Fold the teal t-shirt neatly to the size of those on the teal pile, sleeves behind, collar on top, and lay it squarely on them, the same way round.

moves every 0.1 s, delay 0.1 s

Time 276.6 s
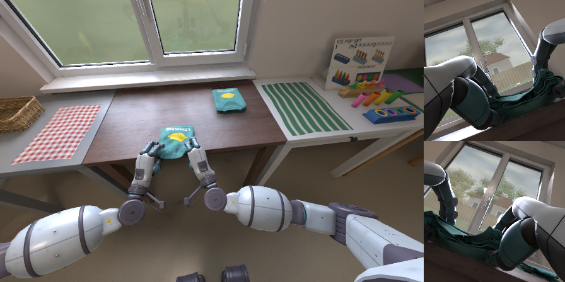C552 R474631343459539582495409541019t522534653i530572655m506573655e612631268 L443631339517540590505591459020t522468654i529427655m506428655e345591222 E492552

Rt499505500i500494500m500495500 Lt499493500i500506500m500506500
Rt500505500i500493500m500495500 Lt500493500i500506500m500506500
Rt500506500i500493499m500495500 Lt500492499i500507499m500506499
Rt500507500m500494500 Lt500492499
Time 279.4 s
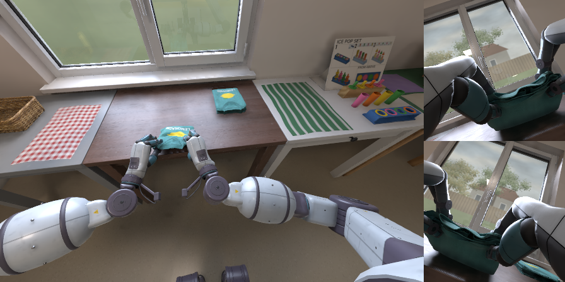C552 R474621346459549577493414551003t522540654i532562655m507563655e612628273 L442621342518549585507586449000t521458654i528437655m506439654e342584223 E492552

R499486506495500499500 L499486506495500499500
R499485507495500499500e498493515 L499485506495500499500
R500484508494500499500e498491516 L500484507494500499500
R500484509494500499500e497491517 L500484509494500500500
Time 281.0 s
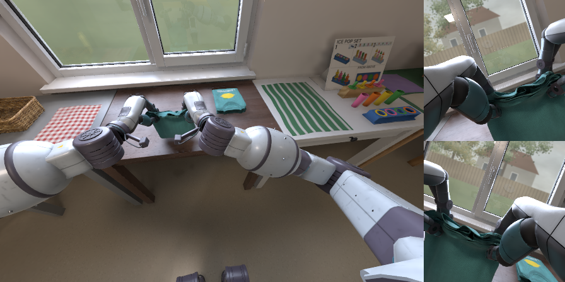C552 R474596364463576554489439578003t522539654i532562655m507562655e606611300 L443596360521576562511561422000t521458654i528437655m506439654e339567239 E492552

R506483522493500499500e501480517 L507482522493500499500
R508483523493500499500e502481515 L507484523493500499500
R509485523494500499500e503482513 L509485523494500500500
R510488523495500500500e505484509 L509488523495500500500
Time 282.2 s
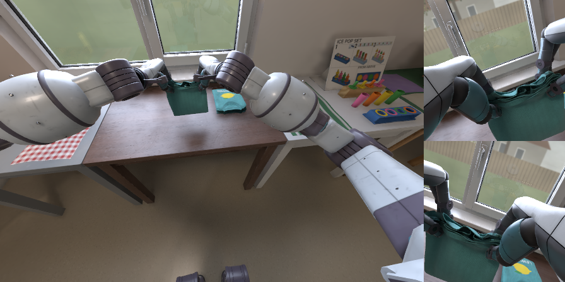C552 R488582393465586537488456589002t522539654i531562655m507562654e611592312 L457582389523586545512543411000t521458654i528437655m506439654e354560273 E492552

R523494528498500500500 L522494527
R523495528 L522495527499500500500
R523496528499500500500 L522496527499500500500
R523497527499500500500 L522496527499500499500
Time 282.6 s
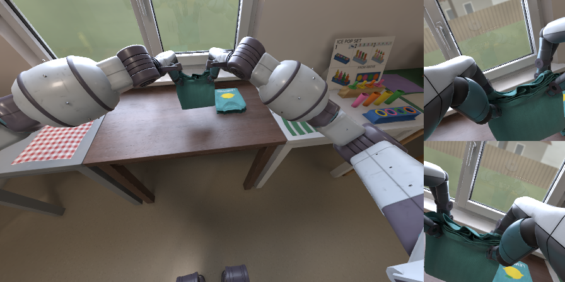C552 R497580404466587535487459590002t522539654i531562655m507562654e616587312 L466580400524587543512541410000t521458654i528437655m506439654e363559285 E492552

R522497527499500500500 L522497527499500499500e525496525
R521497526 L521498526
R520498526499500500500 L520499525
R520499526e504490502 L519500525500499500500
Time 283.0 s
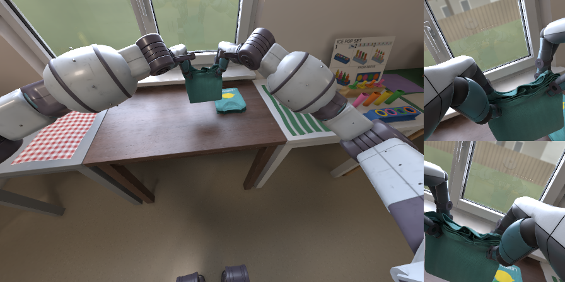C552 R506579416466588533487460591002t522539654i531562655m507562654e618583312 L475579411524588541512539409000t521458654i528437655m506439654e373558295 E492552

R520500526e504490502 L519499525
R520500526 L520499525499500500500
R520500526 L520500525
R520499526 L520500525e525495517
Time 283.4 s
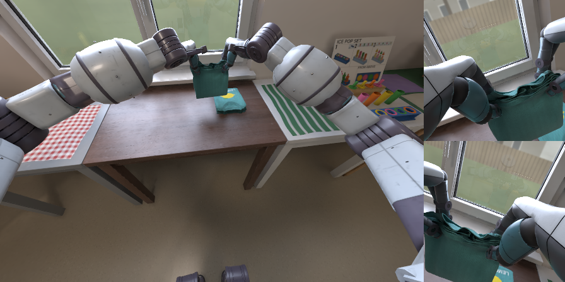C552 R514579426466588533487461591002t522539654i531562655m507562654e620580313 L483579421524588540513538408000t521458654i528437655m506439654e384558303 E492552

R519499525499500500500 L519500525
R518500524 L519499524
R517499524 L518499523
R517500523 L517500522
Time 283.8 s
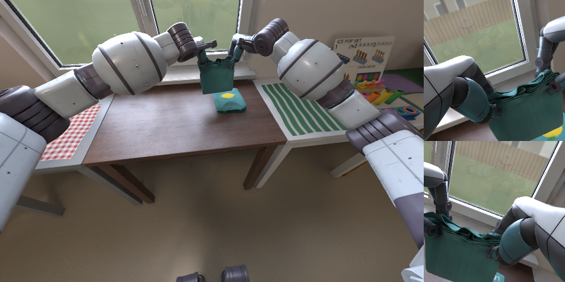C552 R522578437466588531487462592002t522539654i531562655m507562654e619577315 L491579432524589540513538408000t521458654i528437655m506439654e394556310 E492552

R516499521 L515500521500500500500
R515500520 L514500519
R513499519 L512499518e520495509
R511499518 L511500517e519493509
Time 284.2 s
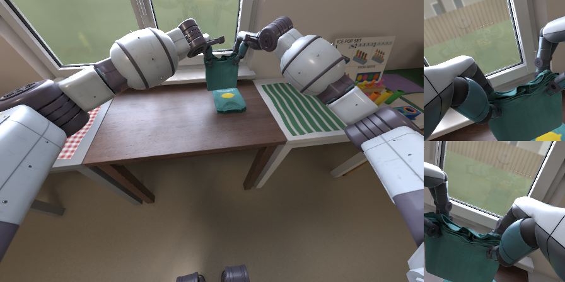C552 R529579446466589531487462592002t522539654i531562655m507562654e617575317 L497579441524589539512537408000t521458654i528437655m506439654e404556315 E492552

R509499516 L510500516e517495507
R508501514 L508500514
R507500513 L507500513
R507501512 L506501512
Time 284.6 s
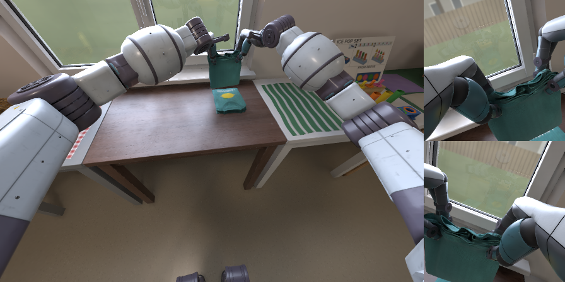C552 R533579453466589531487462592002t522539654i531562655m507562654e615573319 L502579447524589539512537408000t521458654i528437655m506439654e412554318 E492552

R506501512e497494504 L506502511
R505502511 L504502511
R505502510 L505502510
R504502509 L504502509
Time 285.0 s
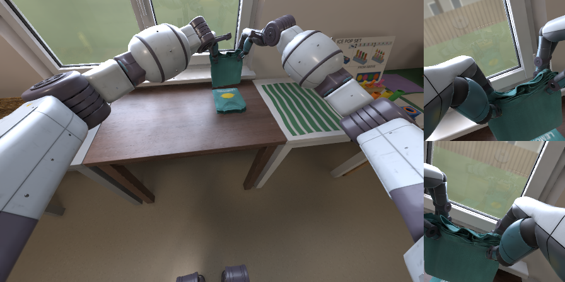C552 R535579458466589532487462592002t522539654i531562655m507562654e613571320 L504579452524589539512537408000t521458654i528437655m506439654e417553320 E492552

R503502508 L503502508
R502502508 L502502507
R502501507 L502502506
R502500504 L501501504
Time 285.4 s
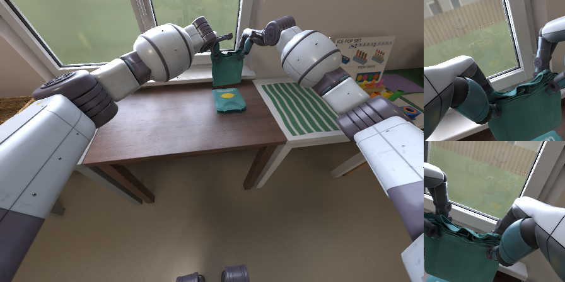C552 R536580461466589531487462592002t522539654i531562655m507562654e611571322 L505580456524589539512538408000t521458654i528437655m506439654e421553321 E492552

hold
hold
hold
hold
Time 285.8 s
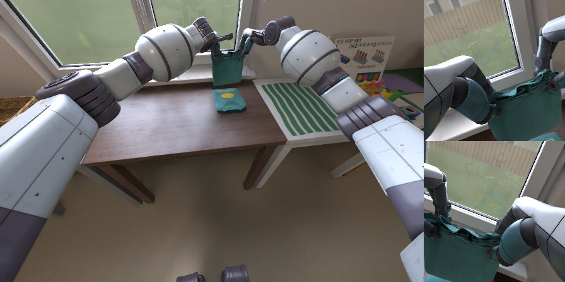C552 R537580462466588532487462592002t522539654i531562655m507562654e611571322 L506580457524589540513538408000t521458654i528437655m506439654e423553322 E492552

hold
hold
hold
hold
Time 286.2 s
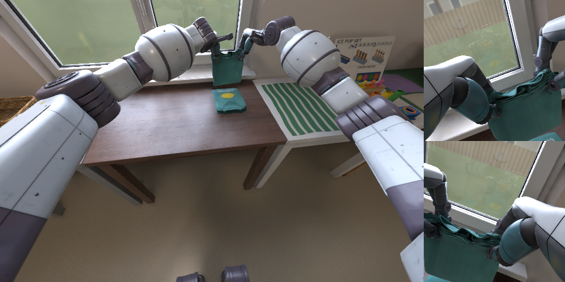C552 R537580462466588532487462592002t522539654i531562655m507562654e611571322 L506580457524589540513538408000t521458654i528437655m506439654e423553322 E492552

hold
hold
hold
R500502502 L500502503
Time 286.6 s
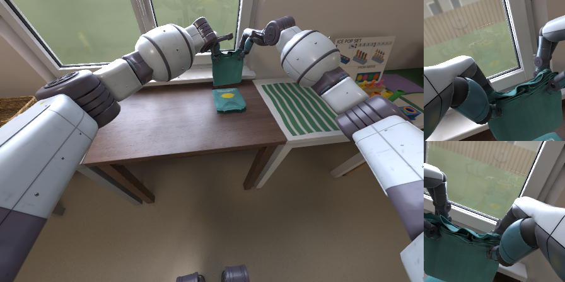C552 R537580462466588532487462592002t522539654i531562655m507562654e611571322 L506580457524589540513538408000t521458654i528437655m506439654e423553322 E492552

R500505503 L500504505
R500507504 L500506506
R500507504499501500500 L500506506
R499507504 L499506506
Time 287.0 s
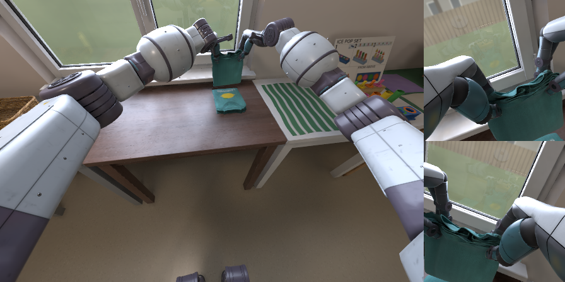C552 R537582463466588532487462592002t522539654i531562655m507562654e610571322 L506582458524589540513538408000t521458654i528437655m506439654e424554322 E492552

R499507503 L499506504500499500500
R500509502 L499508503
R501509502 L500509502
R500510501 L501510500e500503499
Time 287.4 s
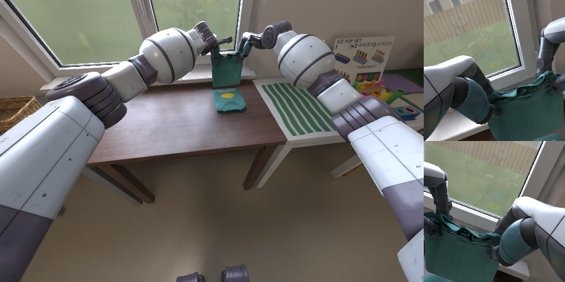C552 R537585465466589531488463592002t522539654i531562655m507562654e608572323 L505585460524589540513537408000t521458654i528437655m506439654e426555322 E492552

R500510500 L501510498501500500500e497503499
R500511499501500500500 L500510496
R501511498502500500500 L500509495502500500500
R501510496 L501506493
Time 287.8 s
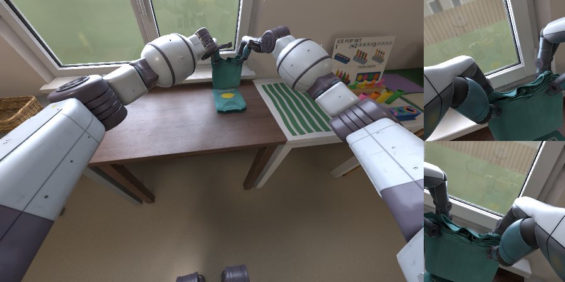C552 R537589465466589532488462592002t522539654i531562655m507562654e608574322 L506589460524588540513538409000t521458654i528437655m506439654e426557322 E492552

R501508494502500500500 L501505490502500500500
R501505491502500500500 L502504487503500501500
R501505488502500500500 L502504486503500501500
R501504486503500501500 L502504486502501500500
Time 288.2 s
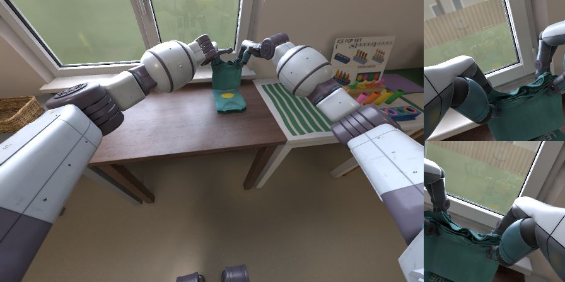C552 R537593462466588534488460591002t522539654i531562655m507562654e611577320 L506591456523587544513542410000t521458654i528437655m506439654e422560320 E492552

R502505485503500501500e515507487 L501505486502501500500
R502506486503500500500 L502506486503500500500
R502505487503500500500 L502505487503500501500
R502507487503499500500 L502507487503500501500e491508495
